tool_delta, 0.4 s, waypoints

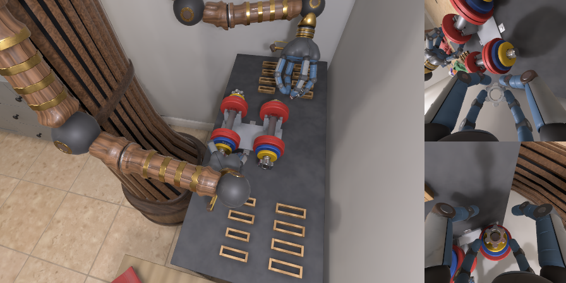R -48 748 389, -17 75 64, -31 -66 69, 105, tips 0 -62 179, 62 0 179, 0 62 179, -62 0 179. L 230 653 625, -22 72 -66, -15 64 75, 40, tips 0 26 176, 26 0 176, 5 -34 179, -36 6 179. Base. Camera 1621, -8 84 54, 100 9 0

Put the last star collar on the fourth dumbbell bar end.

R500500500500499500499t500500500i500500500m500500500r500500500 L503589502501520563486t500500500i500500500m495508497r509495497 B500500500
